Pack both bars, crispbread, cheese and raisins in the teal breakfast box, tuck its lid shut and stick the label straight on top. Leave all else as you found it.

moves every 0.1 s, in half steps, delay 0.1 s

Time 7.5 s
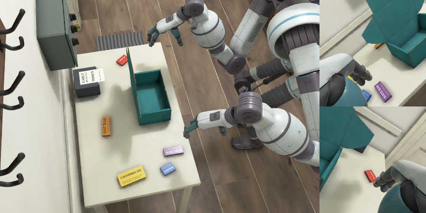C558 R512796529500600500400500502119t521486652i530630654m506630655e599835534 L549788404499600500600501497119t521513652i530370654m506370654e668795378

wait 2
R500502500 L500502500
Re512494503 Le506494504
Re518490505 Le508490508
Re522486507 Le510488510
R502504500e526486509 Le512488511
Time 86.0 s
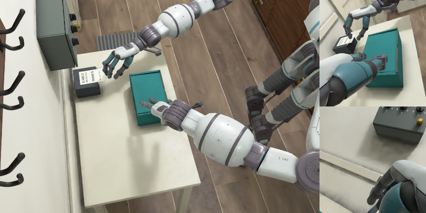C558 R449804488447567447439427468022t521536654i530579655m506579654e582785597 L510792413514599494561487422057t588392606i546322619m508306621e612726338

R484518539499504532500 L491484472488518491500
R486520537497504530500 L493490482492510492500
R483518535497504528500 L495494488494506494500
R487516525497504522500 L498496490496506496500
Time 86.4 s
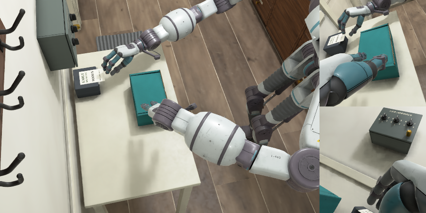C558 R446806496433553448456415471022t521536654i530579655m506579654e586789595 L509790408519597487553479418057t588392606i546322619m508306621e608726340

R491512514497504516500 L498496492496506498500
R494506504 L496496490496504498500
L496496492496504498500
L498496492498504498500
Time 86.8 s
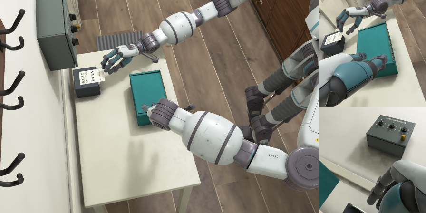C558 R444807498428547448462412473022t521536654i530579655m506579654e587791592 L508789406519597484550476417057t588392606i546322619m508306621e606725341

L500496492498506498500
L500498494498504498500
hold
hold
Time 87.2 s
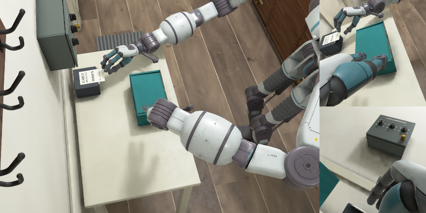C558 R444808498428547448462412473022t521536654i530579655m506579654e587791592 L508788405520596482547475416057t588392606i546322619m508306621e606725341

R486502493
R473506485
R465506479500500502500
R469508479t500503500i500497500m500499501
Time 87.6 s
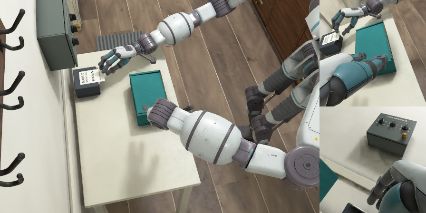C558 R440809496428547448462412473022t521536654i530579655m506579654e583790589 L508788405520596482547474416057t588392606i546322619m508306621e606725341

R471506481t500507500i500494500m500496501
R477506483i500494500m500495500 L500498500
R488502489t500506500i500494500m500494500
Rt500506500i500494500m500494500
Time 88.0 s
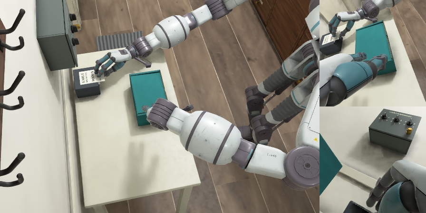C558 R435809492428546448462411473009t521543654i530572655m506574655e579788584 L508788405520596482547474416057t588392606i546322619m508306621e606725341

Rt500506500i500493500m500494500
Rt500506499i500494499m500494499
Rt500502499i500497499m500497499
R500500500t500506498i500495498
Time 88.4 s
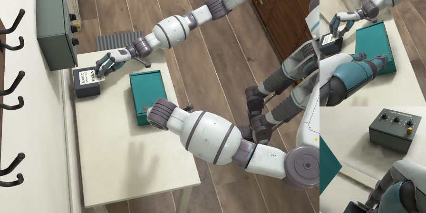C558 R435809492428547448462411473000t522547654i530568655m506568654e579788584 L508788405520596482547475416057t588392606i546322619m508306621e606725341

R500488500t501510497i499492497m500499499
R502472502t501513496i499490497m500498499
R506458502i499491497m500498499
R508452502m500498499
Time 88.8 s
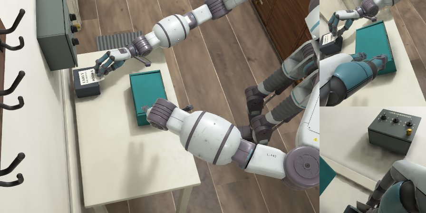C558 R435806493428547449461412472000t522546654i529563654m506567654e579788586 L508788405520596482547474416057t588392606i546322619m508306621e606725341

R512434501498500500500t501515495i500494498m500497499
R524440501498502500500i500493497
R548452488494502502500
R571466475492504504500
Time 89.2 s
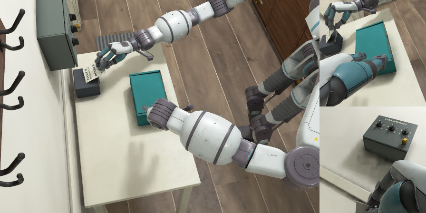C558 R441793492428546448462411475000t522548653i530564654m506567654e584791588 L508788405520596482547475416057t588392606i546322619m508306621e606725341

R591472466492504502500t501511497
R600472462t501512496
R602474458496500498500
R600482454496500494500
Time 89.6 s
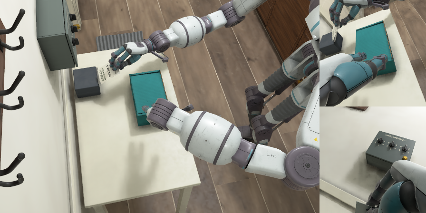C558 R460788485427544448461410478000t522548653i530564654m506567654e603803582 L508788405520596482547475416057t588392606i546322619m508306621e606725341

R600486452496500494500
R600488452494500496500
R602492452492502496500
R602494450490502498500 L500500500
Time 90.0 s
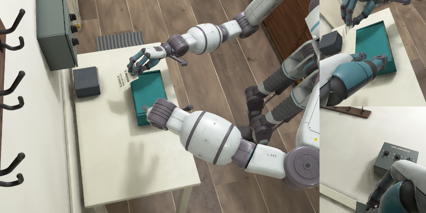C558 R481785475428545447458411482000t522548653i530564654m506567654e622812571 L508788405520596482547475416057t588392606i546322619m508306621e606725341

R596496454488504499500
R582502460486504501500t501511497
R557520474490502500500t501512496
R530538489494502500500
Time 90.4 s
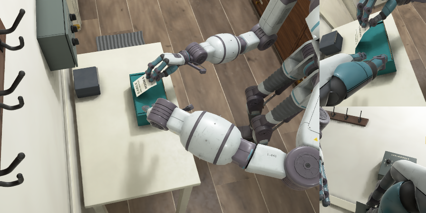C558 R498786467427541445457410490000t522548654i530564654m506567654e642816558 L508788405520596482547475416057t588392606i546322619m508306621e606725341

R512544497496500500500
R508544500t501508498i500495498m500498499
R506538502t500503499i500498499m500499499
R506532502t500499500i500501500m500501500
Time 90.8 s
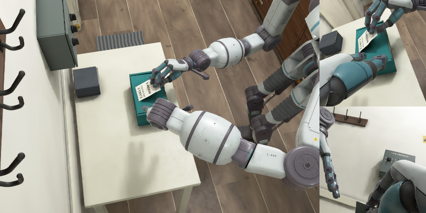C558 R500795467427540444457410492000t522548654i530564654m506567654e646816559 L508788405520596482547474416057t588392606i546322619m508306621e605725341

R504518500
R502508500t500499500i500501500m500501500
R500500500t500499500i500501500m500502500
Rt500497500i500503500m500504500
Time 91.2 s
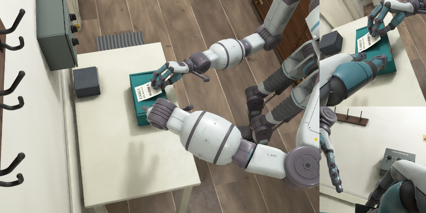C558 R501797467427540444457410492000t522547654i530565654m506568654e646816559 L508788405520596482547475416057t588392606i546322619m508306621e606725341

Rt500493499i500508500m500507500
Rt500490499i500510500m500508500
Rt500491500i500508501m500505501
Rt500493500i500505501
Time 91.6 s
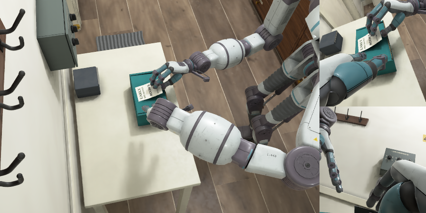C558 R501797467427540444457410492018t521537653i530575654m506576654e646816559 L508788405520596482547475416057t588392606i546322619m508306621e606725341

hold
Rt500499500
Rt500501500
Rt500502500 L498502504
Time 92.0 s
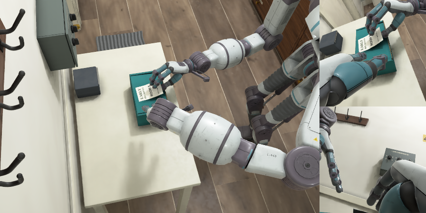C558 R501797467427540444457410492022t521534653i530577655m506577655e646816559 L508788405520596482547475416057t588392606i546322619m508306621e606725341

R498498500t500502500 L495504514500504498500
R498498498500502500500t500502500 L485508533502508494500
R496498498t500502500 L474512555506514490500e441516537
R496500498t500502500 L465516576505518486500e422522551
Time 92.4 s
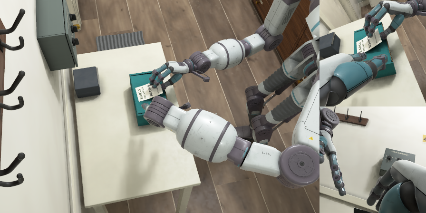C558 R501797466426540445457410492020t522537653i530577655m506577655e647816558 L505790411523596483542474413057t588392606i546322619m508306621e599728345

R494498500t500502500 L458518588505520484500e409526566
L463528584505518486500
L473536561504514490500
L485546535502508494500
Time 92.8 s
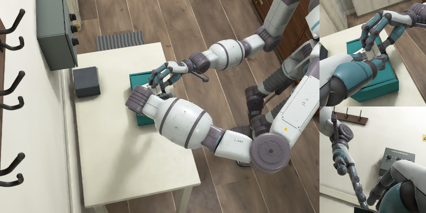C558 R500797467426540445457410493018t522539653i530577655m506577655e646817557 L498795427530594483528474407057t588392606i546322619m508306621e583733358

Rt499501501 L495550514
L500546502
L500540500
L502536500498500500500m498501502
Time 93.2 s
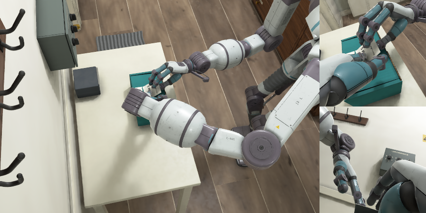C558 R500796466426540445457410492018t520539654i530577655m506577655e646817557 L497803429530594485526476407059t588392606i546322619m511304617e582738361

L502530500i501497495m496503504
R502500500t501501499 Lm494505508
R510498502t502501499 Li500496494m493506509
R520498505 Li500495493m492507509
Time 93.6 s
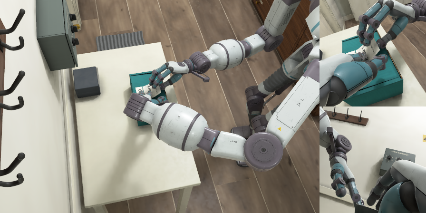C558 R501797466426540445457410492020t519537654i530577655m506577655e647817558 L497805429528595488527480406060t588392606i547322618m512302615e583739360

R528496507t503503499 Li500495493m491508510
R534494507 Li500497495m490509512
R540492506t504505498 Li500500499m489510513
R538492506t505505498 Li500501501m488510514
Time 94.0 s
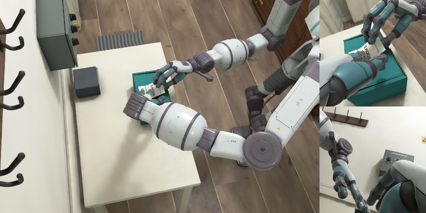C558 R507796468426540445457410492021t519536654i530577655m506577655e653817559 L497806430528595488524480405060t588392606i547320616m516303614e583739361

Rt505506498 Lm487511515
R508496502 Li501498497m487512515
Lm486513516
Lm485513516
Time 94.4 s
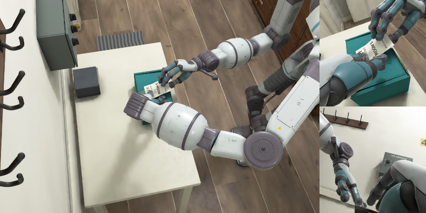C558 R510795468426540445457410493015t524541652i530577655m506577655e656816559 L497805430528595488525481405059t588392606i547322618m512304616e583739361

Rt500499501 Li500498497m485513516
Rt499499501 Lm484514517
R494504498t499498501 Lm485515517
Rt498499501 Lm486516518
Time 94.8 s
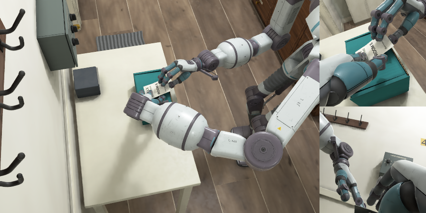C558 R510796468426540445457410492016t523540653i530577655m506577655e656816559 L497805430527595488525481405059t588392606i547322618m508304617e583739360

Rt498499501
Lm487516517
Rt499499500 Lm487516518
hold
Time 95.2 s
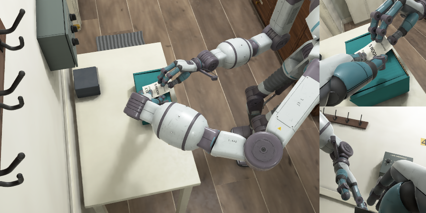C558 R510796468426540445457410492018t521539654i530577655m506577655e655816559 L497805430527596489525482405058t588392606i547322618m507304618e583739360

L500510492m488517518
L500486492
L502468494m490517518e486470499
L508466498484498499500m493513512
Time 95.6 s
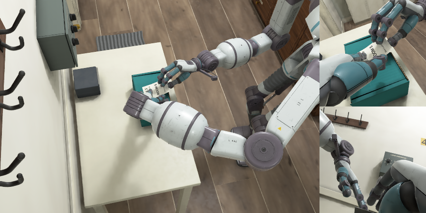C558 R509796468426540445457410492018t521538654i530577655m506577655e655817559 L497801429528595487525479405053t588392606i547322618m498314630e583737360

R496500500500502500500 L514472501486500505500m499506506
R492498500 L516482503490502506500m502499499
R488498499500502500500 L512490503494502506500m509489490
R484502499 L506498502496502504500m510487487
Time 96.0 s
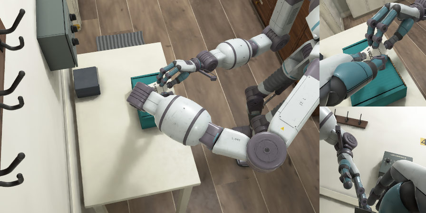C558 R508795468426539446457410493018t521538654i530577655m506577655e655817558 L500797430524595481525475407052t588392606i547322618m500316632e584734357

R484508499500502500500 Lm508490489
R486508499500502500500t501500499 L500502500
R490508498
R496506498500502500500
